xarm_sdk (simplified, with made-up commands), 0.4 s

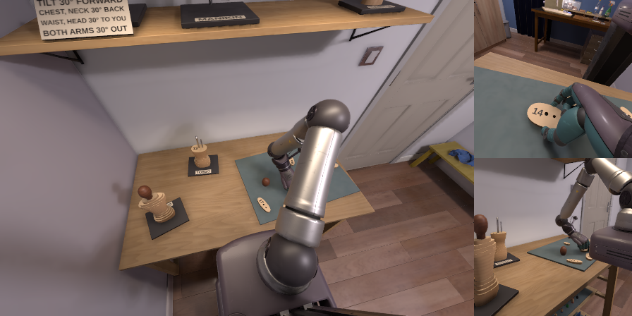R 371 -248 29, -1 -45 -89, -100 3 0, 26, tips 15 18 124, 16 75 126, 6 44 67, -10 40 60, -21 40 54. Base. Camera 17 137 806, 61 -13 -79, -21 -98 0
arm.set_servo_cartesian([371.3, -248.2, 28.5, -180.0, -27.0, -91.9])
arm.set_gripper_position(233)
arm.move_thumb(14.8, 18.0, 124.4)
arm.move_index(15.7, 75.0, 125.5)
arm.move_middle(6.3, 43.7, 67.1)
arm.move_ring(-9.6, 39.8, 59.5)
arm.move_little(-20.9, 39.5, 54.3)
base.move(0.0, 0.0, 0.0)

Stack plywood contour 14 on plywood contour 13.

arm.set_servo_cartesian([371.1, -247.9, 52.5, -180.0, -26.9, -91.9])
arm.set_gripper_position(100)
arm.move_thumb(15.9, 36.0, 121.3)
arm.move_index(17.3, 57.7, 122.2)
arm.move_middle(6.3, 44.7, 63.7)
arm.move_ring(-9.6, 40.4, 57.8)
arm.move_little(-21.0, 40.6, 51.4)
base.move(-0.1, -0.1, 0.0)
